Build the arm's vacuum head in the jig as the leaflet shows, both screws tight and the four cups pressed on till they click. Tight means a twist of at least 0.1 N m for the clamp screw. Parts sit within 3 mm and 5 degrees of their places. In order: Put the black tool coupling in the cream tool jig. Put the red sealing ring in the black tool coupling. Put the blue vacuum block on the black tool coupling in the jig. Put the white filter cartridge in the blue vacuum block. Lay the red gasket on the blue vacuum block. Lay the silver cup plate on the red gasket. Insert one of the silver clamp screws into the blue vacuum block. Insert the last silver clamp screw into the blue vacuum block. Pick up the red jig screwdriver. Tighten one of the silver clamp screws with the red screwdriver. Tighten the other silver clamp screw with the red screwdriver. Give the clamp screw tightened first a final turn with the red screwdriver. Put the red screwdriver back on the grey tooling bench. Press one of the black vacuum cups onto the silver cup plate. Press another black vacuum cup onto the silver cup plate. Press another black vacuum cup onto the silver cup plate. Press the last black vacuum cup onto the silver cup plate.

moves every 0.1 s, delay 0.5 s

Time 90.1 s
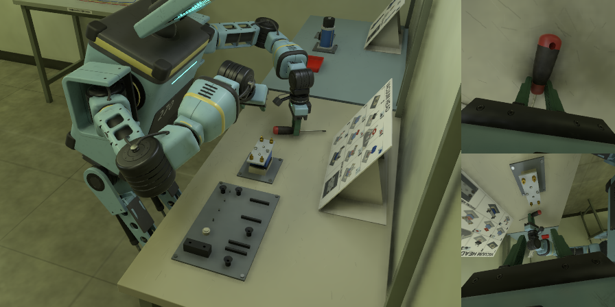C535 R520644515525571566406501534050e460628420 L565713591500600500492500600026e536642660

L500485500
L500476500
L500470500e500486501
L500464499
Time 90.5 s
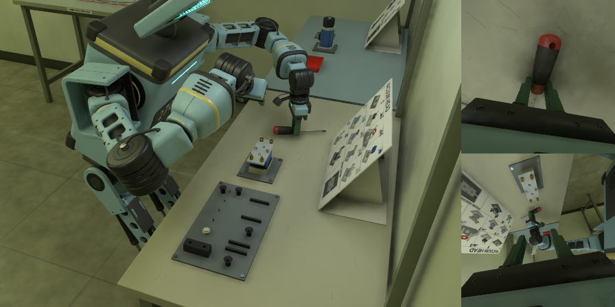C535 R519640513524571567406500534050e459627420 L565713591500600500492500600026e536642660

L499460499500499501500
L497457495496492503500
L493454488492485504500
L485458478489479507500
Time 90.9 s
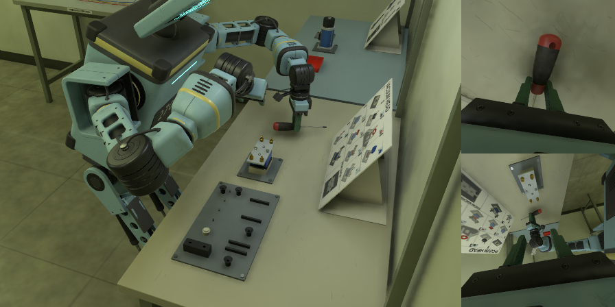C535 R519640513524571567406500534050e459627420 L565706591500600500492501600026e536638661

L479465469486475510500e500490499
L475474461486473512500e502493497
L472480457486473514500e504498494
L470485456487473516500e505501493
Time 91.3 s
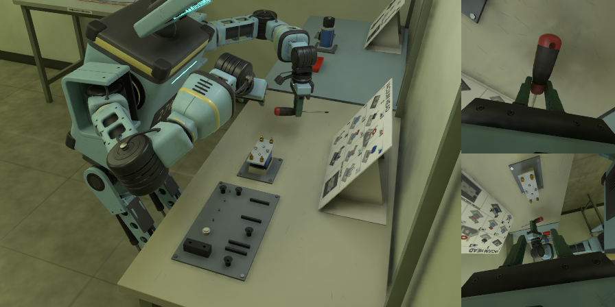C535 R519640513524571567406500534050e459627420 L564688589498600495484505599026e535633663

L470486456487474517500e505502492
L469486456488475518500e506503490
L470485456488477519500e506502490
L470486457490480518500
